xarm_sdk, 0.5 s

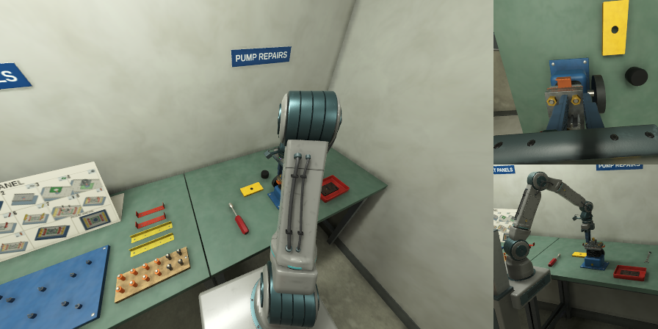R 477 -234 173, -1 -1 -100, 99 11 -1, 21. Base. Head -20 41. Camera 3 121 727, 71 -26 -66, -35 -94 0
arm.set_servo_cartesian([476.6, -233.5, 172.6, -179.5, 0.2, 96.2])
arm.set_gripper_position(162)
base.move(0.0, 0.0, 0.0)
head.move(-20.3, 40.9)

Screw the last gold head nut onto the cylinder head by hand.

arm.set_servo_cartesian([476.8, -233.6, 173.3, -179.8, -0.3, 164.9])
